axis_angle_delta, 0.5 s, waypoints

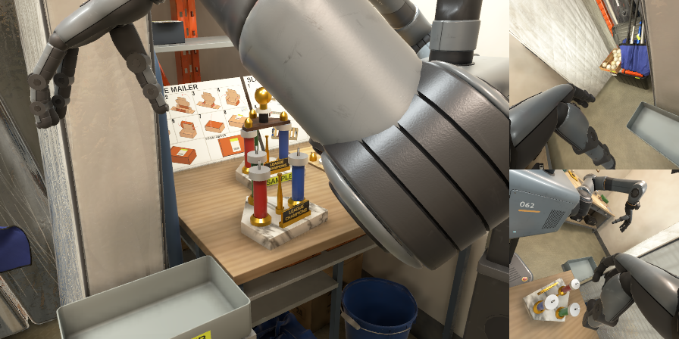R 398 -115 409, 15 7 -99, -24 97 3, 19, tips 17 21 108, 26 70 109, 6 44 75, -13 40 67. L 292 442 408, 0 -1 -100, -64 -77 1, 96, tips 17 13 122, 29 -106 123, 6 -107 125, -18 -107 121. Base. Camera -138 667 509, 62 -69 -38, -75 -66 -3

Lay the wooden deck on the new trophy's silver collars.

right position: 1.8 -9.7 -1.3; rotation: 0.02 0.05 -1.00 39.5; gripper: 1.2; thumb: 0.0 0.5 0.0; index: -0.1 -0.5 0.0; middle: 0.0 -0.1 -0.1; ring: 0.0 0.0 0.0
left position: -0.1 -0.1 0.1; rotation: 0.91 -0.42 -0.01 0.1
base: 0.0 0.0 0.0
